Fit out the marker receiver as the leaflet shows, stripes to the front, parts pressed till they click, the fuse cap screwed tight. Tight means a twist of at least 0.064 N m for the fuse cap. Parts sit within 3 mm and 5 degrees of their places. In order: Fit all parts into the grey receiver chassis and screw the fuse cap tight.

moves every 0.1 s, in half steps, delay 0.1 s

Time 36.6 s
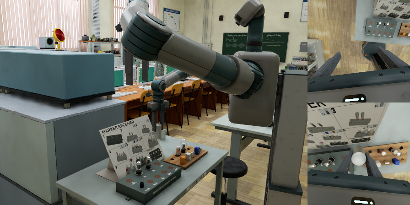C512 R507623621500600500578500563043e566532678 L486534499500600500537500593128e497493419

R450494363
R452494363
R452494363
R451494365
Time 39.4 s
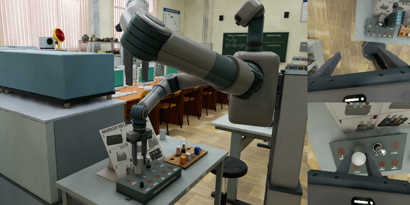C512 R484647560500600500577500563043e528552628 L486534499500600500537500593128e497493419

R504508501
hold
hold
hold
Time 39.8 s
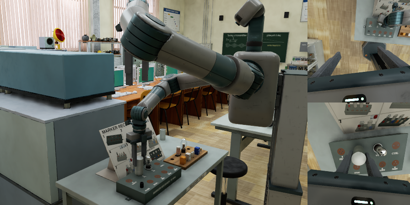C512 R484648560500600500577500563043e528552627 L486534499500600500537500593128e497493419

R504500501
R504494501
R503490503
R503488503
hold
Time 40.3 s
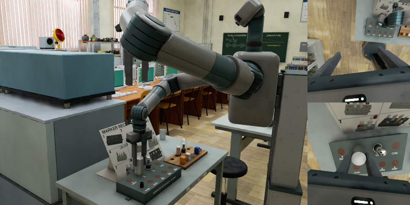C512 R484647560500600500577500563043e528552628 L486534499500600500537500593128e497493420

hold
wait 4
R503498503
hold
hold
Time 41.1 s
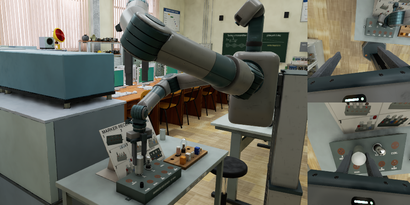C512 R484646560500600500577500563043e528551628 L486534499500600500537500593128e497493419

hold
R502500501
hold
R503504499
R504506499
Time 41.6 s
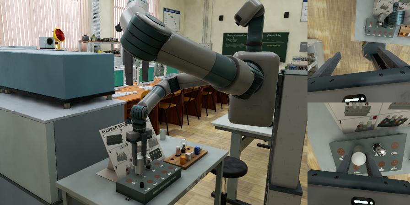C512 R484647560500600500577500563043e528551628 L486534499500600500537500593128e497493419

R504508501
R504508501
hold
hold
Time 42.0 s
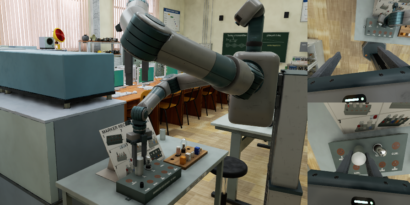C512 R485648560500600500577500563043e528552628 L486534499500600500537500593128e497493419

hold
hold
R502508501
R502516501
R504524501
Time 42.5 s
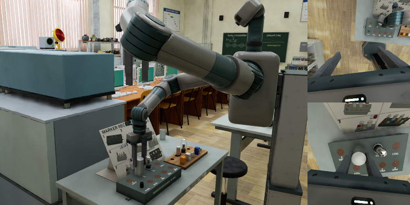C512 R485649560500600500577500563043e528553628 L486534499500600500537500593128e497493419

R504524501
R504528501
R503524503
R504514501
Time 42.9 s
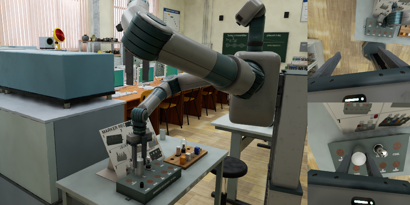C512 R484650560500600500578500563044e528554627 L486534499500600500537500593128e497493420

R504504501
R504502501
hold
hold
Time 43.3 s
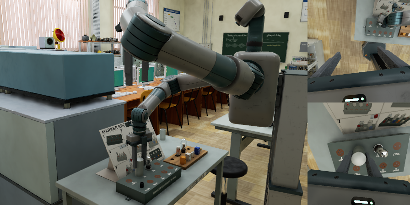C512 R484650560500600500578500563043e528554627 L486534499500600500537500593128e497493420

hold
hold
hold
R504502501500498500523
R504504501
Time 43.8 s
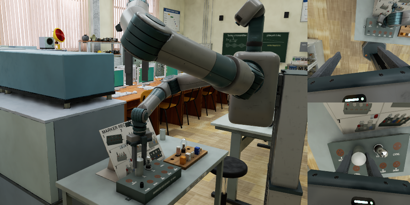C512 R484650560500600500578500563043e528554627 L486534499500600500537500593128e497493419

hold
R502498501
R502480501
R504456501
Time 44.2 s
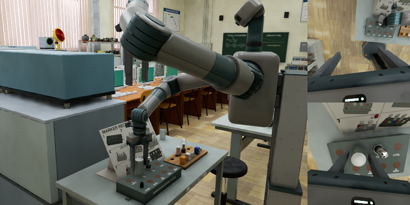C512 R484651560500600500577500564066e528554627 L486534499500600500537500593128e497493419

R504420506
R506396513
R509380533
R514380554
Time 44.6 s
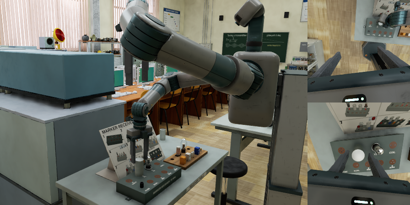C512 R485641561499600500577500564066e528548630 L486534499500600500537500593128e497493419

R521394582
R526412603
R530434622
R531452631
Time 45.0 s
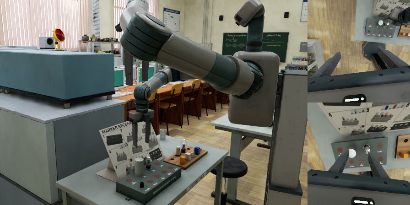C512 R487623572499600500577500564066e532536642 L486534499500600500537500593128e497493419

R534466636
R533472638e575474591
R532476639
R534478640
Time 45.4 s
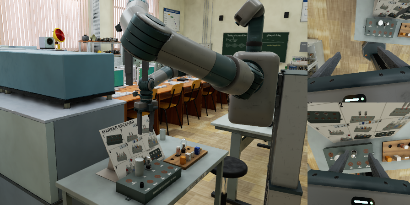C512 R492616594499600500577501564066e544531660 L486534499500600500537500593128e497493419

R534478640
R534478640
R535476638
R535478638
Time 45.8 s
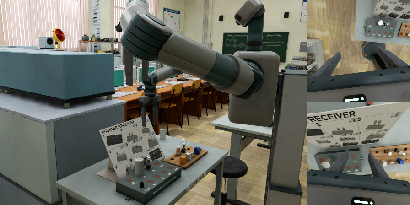C512 R497612618499600500577501564066e559528674 L486534499500600500537500593128e497493419

R533478638e584486550
R532478639e580482544
R532476639
R532476639
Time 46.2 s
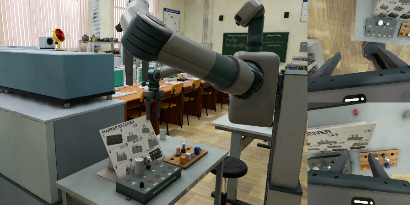C512 R502609641500600500577500564066e574525684 L486534499500600500537500593128e497493419

R535476638
R535478638
R533476638
R533476638e551492517
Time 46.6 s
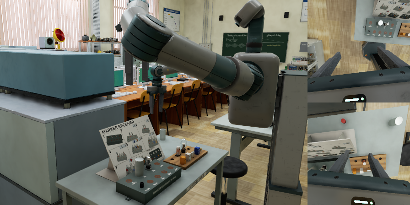C512 R507605664500600500577501564066e588524689 L486534499500600500537500593128e497494419

R533476638
R533478638
R533480638
R533484638
